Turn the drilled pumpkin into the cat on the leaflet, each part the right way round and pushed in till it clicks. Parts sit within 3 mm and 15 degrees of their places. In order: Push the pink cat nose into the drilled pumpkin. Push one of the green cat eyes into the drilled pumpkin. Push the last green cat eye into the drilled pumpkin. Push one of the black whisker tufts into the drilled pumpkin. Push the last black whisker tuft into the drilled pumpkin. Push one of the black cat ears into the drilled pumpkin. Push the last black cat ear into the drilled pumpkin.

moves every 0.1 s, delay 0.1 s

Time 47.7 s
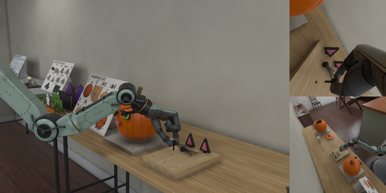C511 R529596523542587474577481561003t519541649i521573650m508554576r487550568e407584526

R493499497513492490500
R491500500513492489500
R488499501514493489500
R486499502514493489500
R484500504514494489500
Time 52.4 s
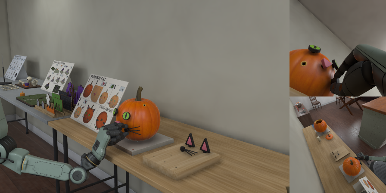C511 R479596553585485551495402480003t519541648i521573650m508554576r487551567e353611533

R500500500
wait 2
Rt501508498i501491497
Rt500501500i500498500
Rt500499500i500501500
hold
Rt500499500i500501500
Ri500501500
Rt500496500i499504500
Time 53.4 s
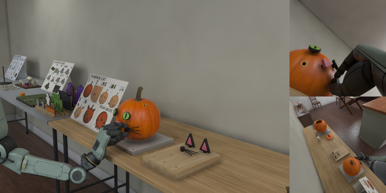C511 R479596553585485551495402480006t519539649i521575651m508554576r487551567e353611533

Rt500493500i499507499m500500502r500498505
Rt501494500i500505499m500499508r500499506
Ri500502500m500499506r500499506
Rm500497506r500499506
Rm500498505r500499506
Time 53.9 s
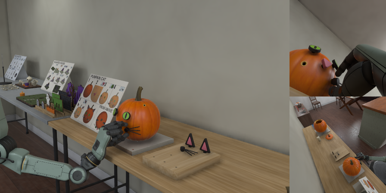C511 R479596553585485551495402480015t519532649i520581650m508552583r487550574e353611533

R499501499r500499504
R496501496
R493502493m500501502r500500501
R490503489
R490503485499500500500
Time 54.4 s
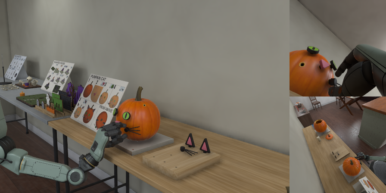C511 R477597551585485551495402480015t520532649i520581650m508551588r487548580e351611533

R495501482496501501500m499501502
R503499481491502503500
R511497482487502504500
R516496484484502505500
R518496487483502505500
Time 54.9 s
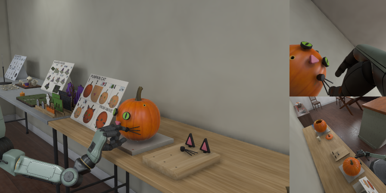C511 R478597542586497550499400496015t520532649i520581650m508552590r487549580e350611531

R519496488483502505500
R518496489483502505500
R518497490483503506500
R518497491483503506500
R518497492483502505500
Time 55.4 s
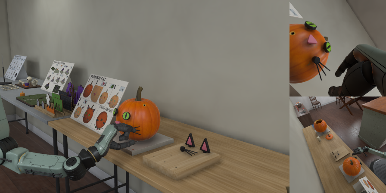C511 R489596535588521544509404528015t520532649i520581650m508552590r487549580e357610527

R518498493483502505500
R518498494483502505500
R518498495483502506500
R518498496483502506500
R518499497483502506500
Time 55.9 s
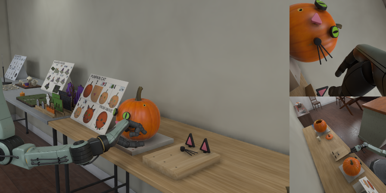C511 R499596532586542530519420557015t520532649i520581650m508552590r487549580e366607523

R519499497483502506500
R519498498483502506500
R519498500483503506500
R519499501483503507500
R519498503484503507500
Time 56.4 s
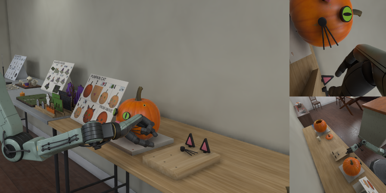C511 R510597530581557510529445578015t520532649i520581650m508552590r487549580e377603521

R520498504484503507500
R521498506483503506500
R521499508483503506500
R521499510484504506500
R522501512484503506500
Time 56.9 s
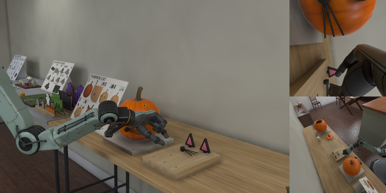C511 R521597532574566486539476589015t520532649i520581650m508552590r487549580e390597524

R521502513485502505500
R518503511488502503500
R512503508491501502500
R505502504
R501501501
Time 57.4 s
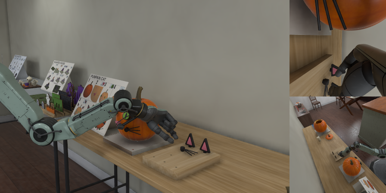C511 R530598537569566468543499590015t520532649i520581650m508552590r487549580e401590530

hold
hold
R507507500
R514513500501501499500
R516515500
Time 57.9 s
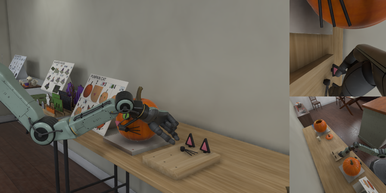C511 R532600537569565468543498590015t520532649i520581650m508552590r487549580e402589530

R514515498
R511513497
R508510497
R504506498
hold
